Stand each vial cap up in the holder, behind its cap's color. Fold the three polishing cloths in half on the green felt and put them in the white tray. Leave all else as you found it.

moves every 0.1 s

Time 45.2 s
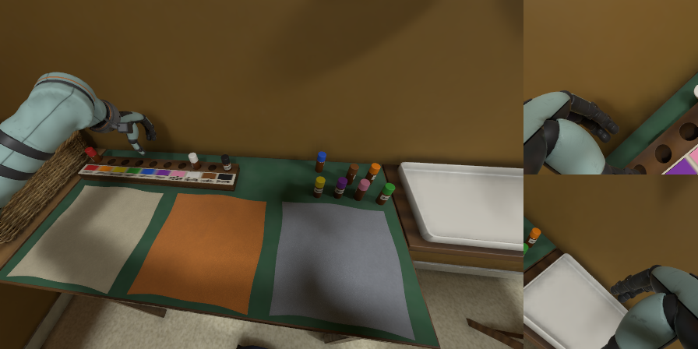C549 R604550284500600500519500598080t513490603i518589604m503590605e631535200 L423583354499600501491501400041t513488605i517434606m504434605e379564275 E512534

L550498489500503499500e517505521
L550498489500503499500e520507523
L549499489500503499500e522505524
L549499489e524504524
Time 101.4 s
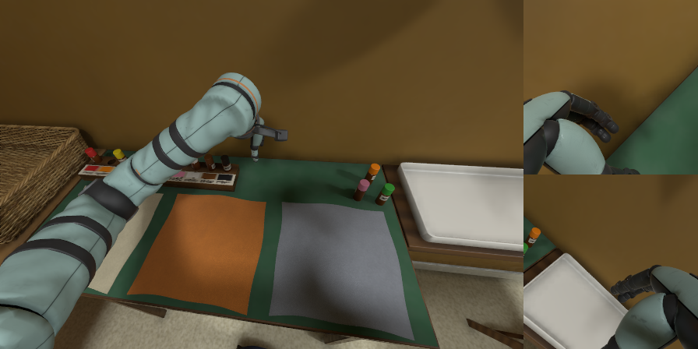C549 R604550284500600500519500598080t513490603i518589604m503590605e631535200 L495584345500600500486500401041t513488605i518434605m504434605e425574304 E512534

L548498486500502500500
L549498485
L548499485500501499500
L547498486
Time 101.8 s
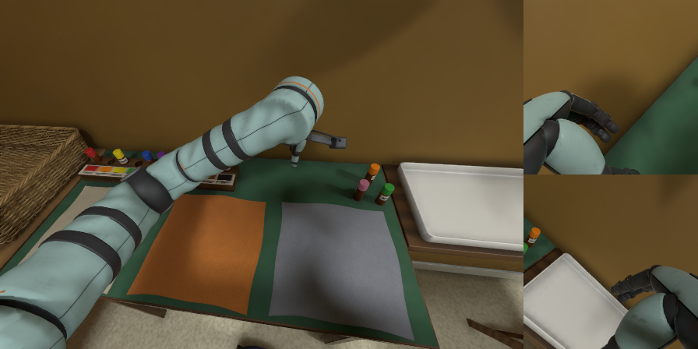C549 R604550284500600500519500598080t513490603i518589604m503590605e631535200 L517584339500600499484499401041t513488605i518434605m504434605e444571307 E512534

L547498486500501499500
L548498486
L548498486501501499500
L548499486501502499500e539484493
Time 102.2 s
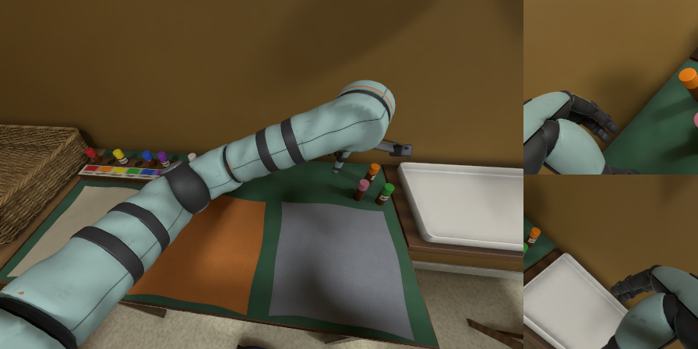C549 R604550284500600500519500598080t513490603i518589604m503590605e631535200 L539584333499600500483499401041t513488605i518434605m504434605e463567305 E512534

L547502486e538483490
L543507487e536489486
L529518491
L514527495
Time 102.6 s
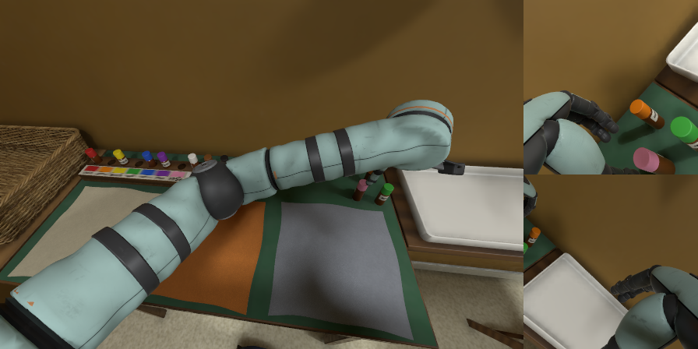C549 R604550284500600500519500598080t513490603i518589604m503590605e630535200 L555590329499600500482500402041t513488605i518434605m504434605e477562300 E512534

L503527498
L499523499
L499515500
L499507499
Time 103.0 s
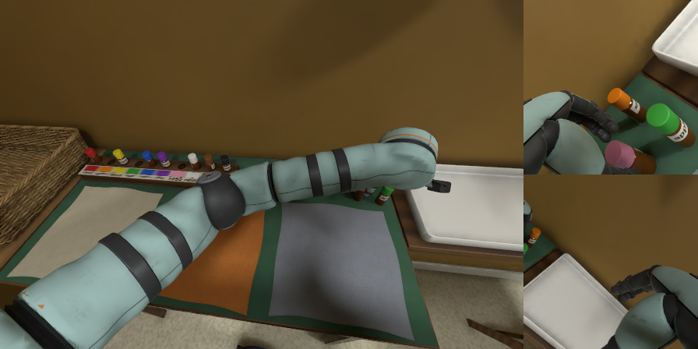C549 R604550284500600500519500598080t513490603i518589604m503590605e631535200 L556599329500600500482500402041t513488605i518434605m504434605e477567298 E512534

L498502499
hold
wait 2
L499498499
Lt500496500i500502500m500503500
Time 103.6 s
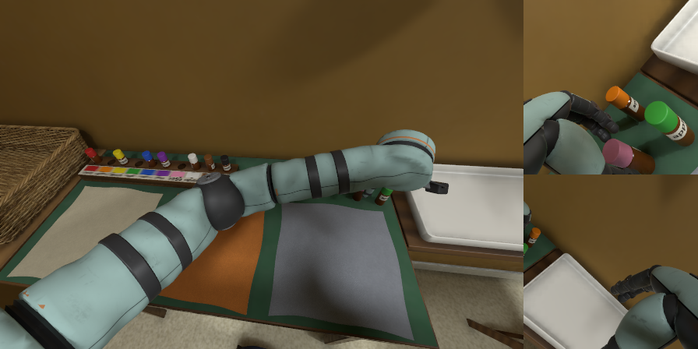C549 R604550284500600500519500598080t513490603i518589604m503590605e631535200 L556600329500600500482500402041t513487605i518434605m504434605e477568298 E512534

Lt500494500i500505500m500505500
Lt500494500m500505500
Lt500495500i500504500m500505500
Lt500495500i500504500m500505500
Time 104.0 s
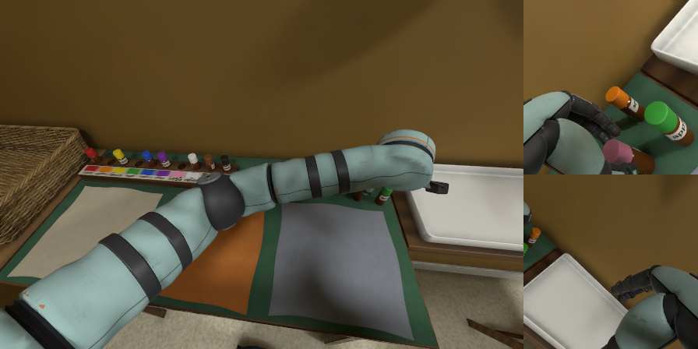C549 R604550284500600500519500598080t513490603i518589604m503590605e631535200 L556600329500600500482500402029t513481605i518439605m504440605e477568298 E512534

Lt500496500i500504500m500505500
Lt500495500i500504500m500505500
Lt500495500i500504500m500505500
Li500504500m500505500
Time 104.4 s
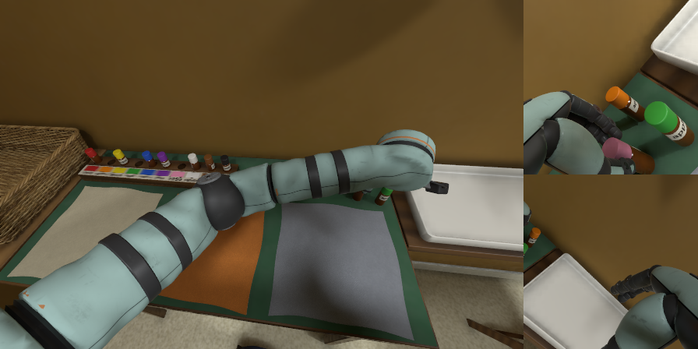C549 R604550284500600500519500598080t513490603i518589604m503590605e631535200 L556600329500600500482500402019t513476605i518444605m504446606e477568298 E512534

Lt500501500i500504501m500501500
Li500504500
Li500505500
Li500506500
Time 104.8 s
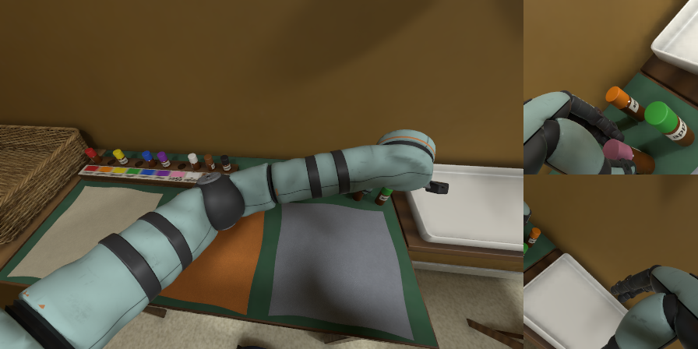C549 R604550284500600500519500598080t513490603i518589604m503590605e631535200 L556600329500600500482500402019t513478605i518448606m504446606e477568298 E512534

Lt500496499i500502499m500502499
Lt501490498i500503499m500503499
Lt501489497i499503498
Li499504498m500503499
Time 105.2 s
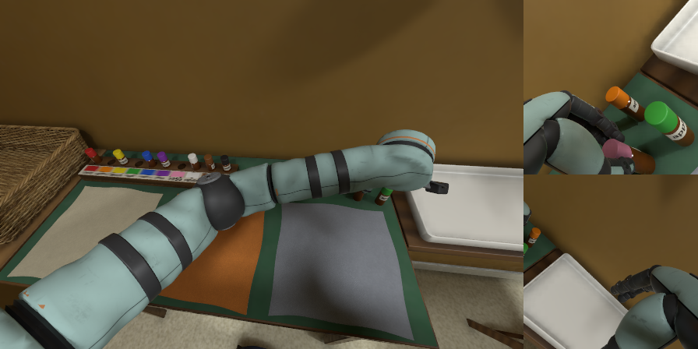C549 R604550284500600500519500598080t513490603i518589604m503590605e631535200 L556600329500600500482500402016t513476604i518448605m504447605e477568298 E512534

Lt501490498i499506498m500504499
Lt501489497i500508497m500505498
hold
Lt500489497i500507498
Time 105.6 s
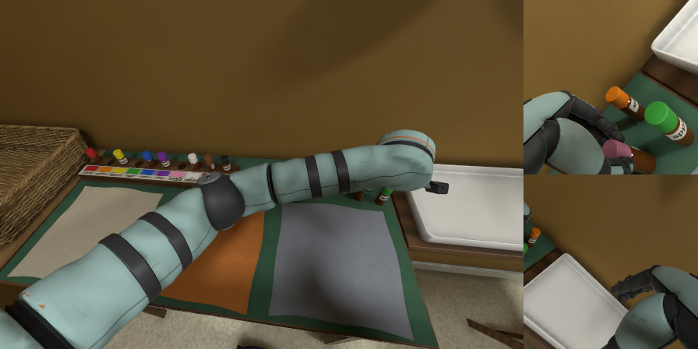C549 R604550284500600500519500598080t513490603i518589604m503590605e631535200 L556600329500600500482500402015t513476604i518449605m504447605e477568298 E512534

hold
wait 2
L498498499
hold
hold
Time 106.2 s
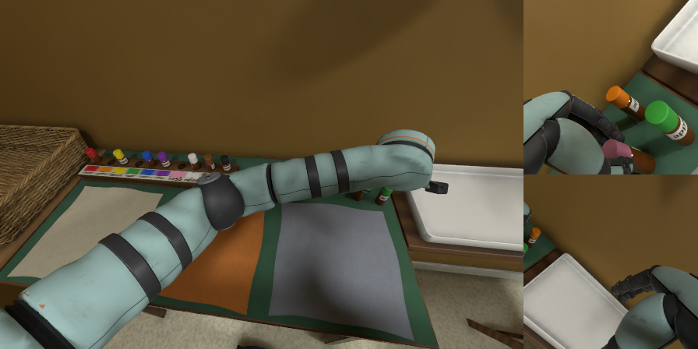C549 R604550284500600500519500598080t513490603i518589604m503590605e631535200 L555600329500600500482500402015t513476604i518449605m504447605e477568298 E512534

hold
L499492499
L499484499
L498476499
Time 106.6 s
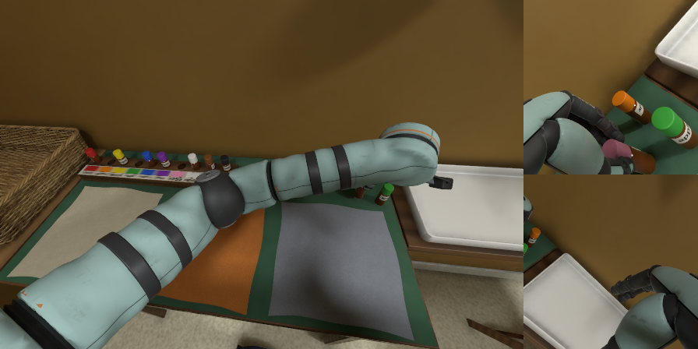C549 R604550284500600500519500598080t513490603i518589604m503590605e631535200 L555596329500600500482500402015t513476604i518449605m504447605e477567299 E512534

L498470499
L495462500
L489459501e496478508
L475465504500499500500t501488497e481477516
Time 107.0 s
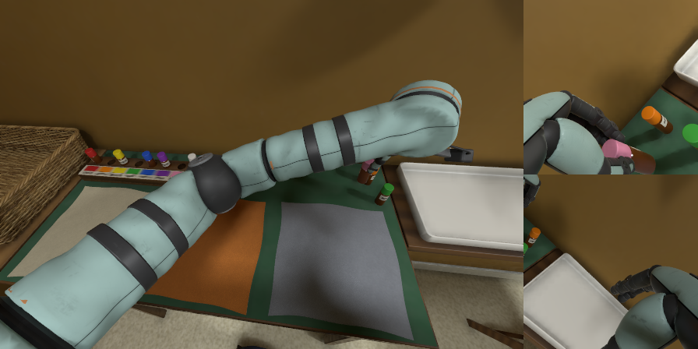C549 R604550284500600500519500598080t513490603i518589604m503590605e630535200 L552580330500600500482500402015t513476604i518449605m504447605e477560301 E512534

L461475508t501486496i499508497m500505498e468485519
L453487510500499501500t501485496i499509497m500506498
L450495510t501484495
L450498510500499501500m500506497
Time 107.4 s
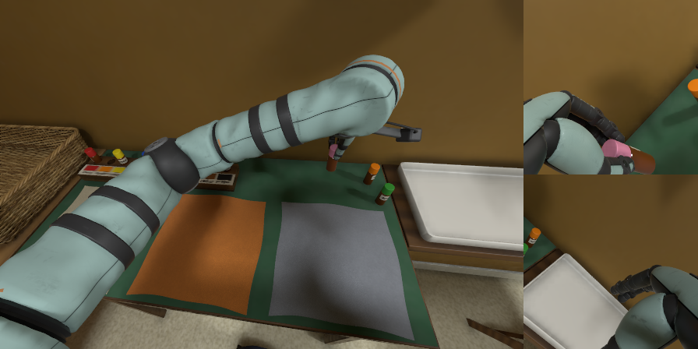C549 R604550284500600500519500598080t513490603i518589604m503590605e631535200 L532575334500600501483501401014t513475604i518449605m503447605e460557308 E512534

L450499511
L450499511
L450499511500499501500
L450500510e460508497
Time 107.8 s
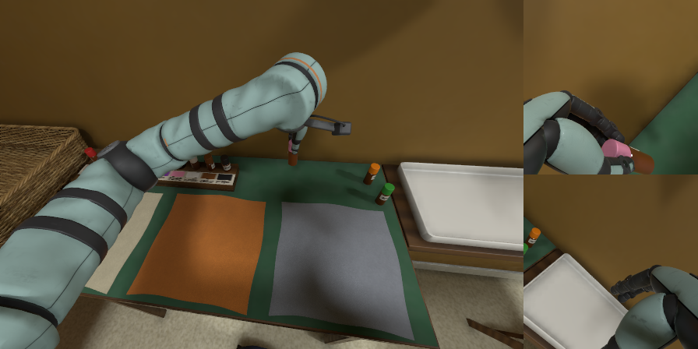C549 R604550284500600500519500598080t513490603i518589604m503590605e631536200 L511575339500600502484502401014t513475604i518449605m503447605e440559310 E512534

L450500510500499502500e461509495
L450500511e460508493
L450500511e460507490
L450499511500499501500e461506488
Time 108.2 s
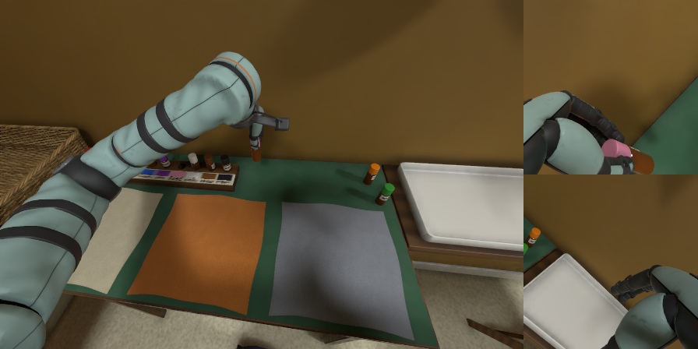C549 R604550284500600500519500598080t513490603i518589604m503590605e631536200 L490576344499600502485502401014t513475604i518449605m503447605e422563307 E512534

L450499510e463506486
L450499510500499501500e465506484
L450498511e467505483
L451499511500499501500e470505482
